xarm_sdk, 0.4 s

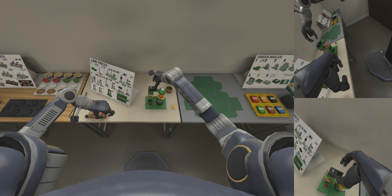R 579 -54 271, 1 29 -96, 100 -3 1, 39, tips 15 19 124, 23 74 126, 6 74 125, -10 40 66, -21 40 59. L 351 245 235, -12 1 -99, -26 97 4, 17, tips 17 -24 106, 18 -67 108, 7 -44 75, -10 -40 66, -21 -39 59. Base. Head 0 58. Camera 103 1 846, 53 0 -85, 0 -100 0
right.set_servo_cartesian([579.3, -53.5, 271.1, 179.7, -17.2, 88.4])
right.set_gripper_position(349)
right.move_thumb(15.1, 19.3, 124.0)
right.move_index(23.5, 74.0, 125.7)
right.move_middle(6.3, 73.6, 125.3)
right.move_ring(-9.9, 39.9, 66.0)
right.move_little(-21.3, 39.6, 59.2)
left.set_servo_cartesian([350.9, 244.8, 234.7, 177.5, -6.6, -164.9])
left.set_gripper_position(149)
left.move_thumb(17.1, -23.6, 106.3)
left.move_index(17.5, -67.1, 107.9)
left.move_middle(6.6, -43.9, 74.7)
left.move_ring(-10.2, -40.1, 65.8)
left.move_little(-21.4, -39.1, 59.1)
base.move(0.0, 0.0, 0.0)
head.move(0.0, 57.9)

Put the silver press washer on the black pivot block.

right.set_servo_cartesian([579.3, -53.7, 270.8, 179.7, -17.2, 88.4])
right.set_gripper_position(350)
right.move_thumb(15.2, 19.4, 124.1)
right.move_index(23.4, 74.1, 125.6)
right.move_middle(6.2, 73.6, 125.3)
right.move_ring(-10.0, 39.8, 65.9)
right.move_little(-21.8, 39.7, 58.8)
left.set_servo_cartesian([383.1, 286.2, 201.6, 177.6, -4.6, -147.9])
left.set_gripper_position(111)
left.move_thumb(17.1, -26.1, 106.4)
left.move_index(17.4, -65.3, 107.4)
left.move_middle(6.6, -43.9, 73.7)
left.move_ring(-10.3, -40.0, 65.8)
left.move_little(-21.1, -39.1, 59.1)
